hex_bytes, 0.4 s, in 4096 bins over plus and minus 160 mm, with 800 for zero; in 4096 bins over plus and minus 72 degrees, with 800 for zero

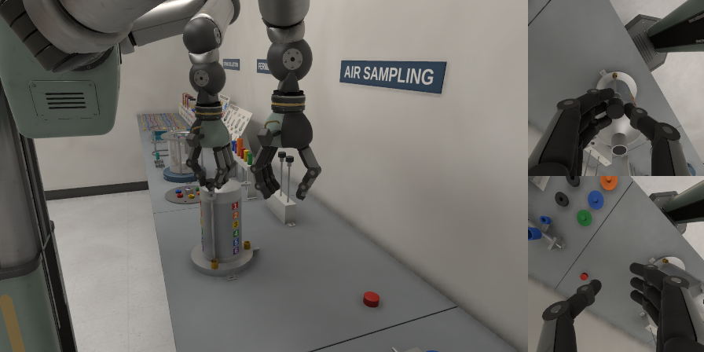R 45 231 611, 1 100 0, -91 1 42, 42, tips 0 -31 145, 23 29 147, 0 29 147, -23 28 146. L -121 270 758, -1 100 2, -94 -1 33, 22, tips 0 20 145, 23 -12 145, 0 -20 147, -23 -12 145. Base. Camera 527, 1 32 95, 100 -2 0

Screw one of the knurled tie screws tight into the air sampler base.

800800800800800800AA28008008008008008008008008008008008007FF8048258027F1ACCF2A800800800800800800800800800800800800800800800
